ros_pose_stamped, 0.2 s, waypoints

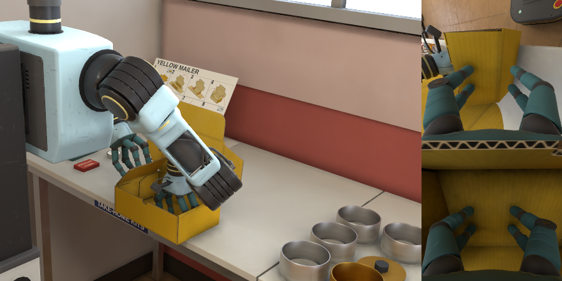R 392 -56 797, 0 0 -100, 1 100 0, 58, tips 19 -37 131, 19 37 131, -19 37 131, -19 -37 131. L 392 109 891, -1 -64 -77, 1 77 -64, 59, tips 19 38 131, 19 -37 131, -19 -39 131, -19 38 131. Base. Camera -592 -978 1520, 72 60 -35, 65 -76 6
right_pose: {position: {x: 0.3915, y: -0.0558, z: 0.7969}, orientation: {x: -0.005, y: -1.000, z: 0.002, w: 0.000}}
right_gripper: {position: 0.0579}
right_thumb: {thumb_x: 0.0187, thumb_y: -0.0367, thumb_z: 0.1310}
right_index: {index_x: 0.0186, index_y: 0.0374, index_z: 0.1307}
right_middle: {middle_x: -0.0186, middle_y: 0.0371, middle_z: 0.1307}
right_ring: {ring_x: -0.0186, ring_y: -0.0370, ring_z: 0.1309}
left_pose: {position: {x: 0.3924, y: 0.1094, z: 0.8908}, orientation: {x: -0.007, y: -0.940, z: 0.341, w: 0.001}}
left_gripper: {position: 0.0592}
left_thumb: {thumb_x: 0.0188, thumb_y: 0.0380, thumb_z: 0.1314}
left_index: {index_x: 0.0186, index_y: -0.0374, index_z: 0.1312}
left_middle: {middle_x: -0.0186, middle_y: -0.0392, middle_z: 0.1309}
left_ring: {ring_x: -0.0186, ring_y: 0.0380, ring_z: 0.1312}
base: {forward: 0.0000, left: 0.0000, turn_left: 0.000}

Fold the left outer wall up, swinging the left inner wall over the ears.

right_pose: {position: {x: 0.3909, y: -0.0574, z: 0.7860}, orientation: {x: -0.007, y: -1.000, z: 0.000, w: 0.001}}
right_gripper: {position: 0.0540}
right_thumb: {thumb_x: 0.0185, thumb_y: -0.0345, thumb_z: 0.1313}
right_index: {index_x: 0.0186, index_y: 0.0368, index_z: 0.1315}
right_middle: {middle_x: -0.0186, middle_y: 0.0371, middle_z: 0.1315}
right_ring: {ring_x: -0.0186, ring_y: -0.0389, ring_z: 0.1316}
left_pose: {position: {x: 0.3931, y: 0.0892, z: 0.8609}, orientation: {x: -0.007, y: -0.955, z: 0.298, w: 0.003}}
left_gripper: {position: 0.0603}
left_thumb: {thumb_x: 0.0188, thumb_y: 0.0381, thumb_z: 0.1314}
left_index: {index_x: 0.0186, index_y: -0.0385, index_z: 0.1313}
left_middle: {middle_x: -0.0186, middle_y: -0.0403, middle_z: 0.1310}
left_ring: {ring_x: -0.0186, ring_y: 0.0383, ring_z: 0.1312}
